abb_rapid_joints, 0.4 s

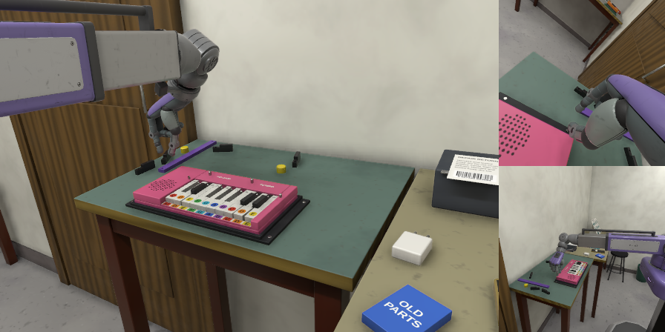R joints 3 86 154 36 -82 -84, 686 80 942, -2 -2 -100, 21 98 -2, 4, tips 18 33 122, 21 67 122, 6 36 86, -9 32 78, -18 32 70. Torso joints 694. Base. Camera 31 -453 1214, 83 42 -37, 43 -90 -7
MoveAbsJ [2.6,85.6,153.9,35.9,-81.7,-84.2], vmax, fine, tool0;
g_MoveTo 3.6;
Set_thumb [18.2,32.9,122.1];
Set_index [20.7,67.2,122.4];
Set_middle [6.5,35.9,86.5];
Set_ring [-9.0,31.6,78.3];
Set_little [-18.1,31.8,70.2];
Set_torso [694.1];
Set_base [0.0,0.0,0.0];

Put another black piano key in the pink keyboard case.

MoveAbsJ [-5.2,83.4,202.2,36.6,-74.4,-80.1], vmax, fine, tool0;
g_MoveTo 4.0;
Set_thumb [18.4,32.9,122.0];
Set_index [20.8,67.6,122.4];
Set_middle [6.5,36.0,86.5];
Set_ring [-9.0,31.3,77.4];
Set_little [-18.1,32.7,70.6];
